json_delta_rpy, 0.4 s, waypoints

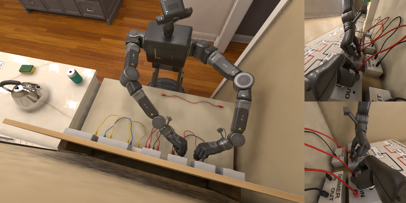R 686 223 138, 70 30 -65, 0 91 42, 1, tips 16 35 123, 16 57 125, 7 45 62, -10 42 56, -22 41 51. L 685 312 139, 70 -30 -64, 0 91 -42, 0, tips 17 -37 123, 16 -59 125, 7 -45 62, -10 -43 56, -22 -42 51. Base. Camera 782 117 1013, -39 -14 -91, -24 97 -4

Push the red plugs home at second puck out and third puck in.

{"right": {"position": {"x": 0.1, "y": -1.1, "z": 0.3}, "rotation": {"roll": -0.1, "pitch": -0.1, "yaw": -0.1}, "grip": 0.06, "thumb": {"thumb_x": 1.7, "thumb_y": -3.6, "thumb_z": -0.8}, "index": {"index_x": 0.1, "index_y": 3.9, "index_z": -0.7}, "middle": {"middle_x": 0.0, "middle_y": 0.0, "middle_z": -0.1}, "ring": {"ring_x": -0.1, "ring_y": -1.2, "ring_z": -0.1}, "little": {"little_x": 0.3, "little_y": 0.0, "little_z": -0.1}}, "left": {"position": {"x": 0.5, "y": -0.3, "z": 0.3}, "rotation": {"roll": 0.0, "pitch": 0.0, "yaw": 0.2}, "grip": 0.04, "thumb": {"thumb_x": 0.5, "thumb_y": 2.5, "thumb_z": -0.8}, "index": {"index_x": 0.0, "index_y": -3.9, "index_z": 0.3}, "ring": {"ring_x": 0.0, "ring_y": 1.4, "ring_z": 0.0}, "little": {"little_x": 0.6, "little_y": 0.8, "little_z": 0.6}}}
